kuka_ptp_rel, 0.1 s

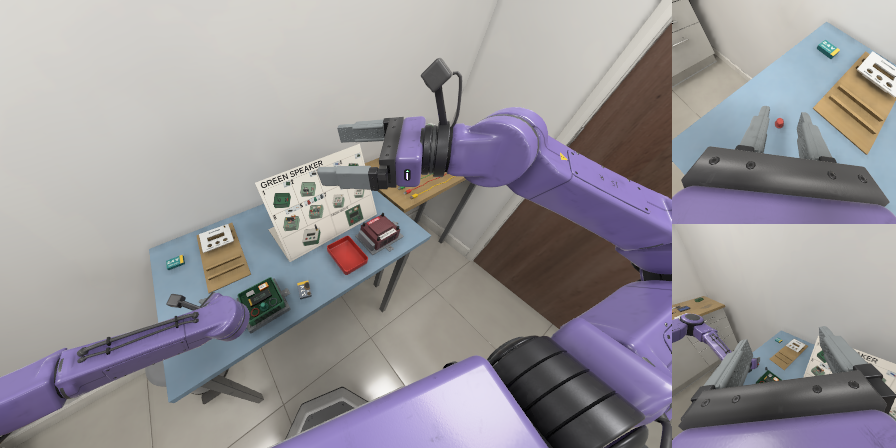R joints 163 87 51 138 106 37 -14, 420 -131 512, 59 78 -21, 81 -57 14, 94. L joints 72 48 75 121 -24 131 79, 468 257 79, 52 57 -64, 73 -68 0, 40. Torso joints 832. Base. Head -19 48. Camera 125 -26 696, 63 -22 -74, -33 -95 0

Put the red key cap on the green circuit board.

L: PTP_REL {A1 -0.10, A2 0.10, A3 0.09, A4 0.00, A5 0.11, A6 -0.21, A7 0.11}
